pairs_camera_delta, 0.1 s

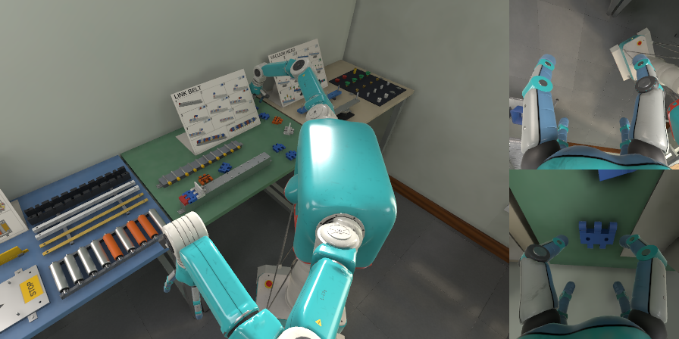R -20 -405 1690, -27 49 83, -96 -15 -22, 95, tips 0 -54 124, 54 0 124, 0 54 123, -54 0 123. L -138 278 714, -2 72 70, -17 -69 70, 126, tips 0 73 123, 73 0 123, 0 -73 123, -73 0 123. Base. Camera 951, 2 -72 -70

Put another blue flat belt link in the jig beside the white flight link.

R: position x=-4 y=+1 z=+3 rotation rx=+0.6 ry=+0.6 rz=+0.9 thumb thumb_x=+0 thumb_y=+0 thumb_z=+0 index index_x=+0 index_y=+0 index_z=+0 middle middle_x=+0 middle_y=+0 middle_z=+0 ring ring_x=+0 ring_y=+0 ring_z=+0 | L: position x=+1 y=+0 z=+0 | base forward=+0 left=+0 turn_left=+0.0
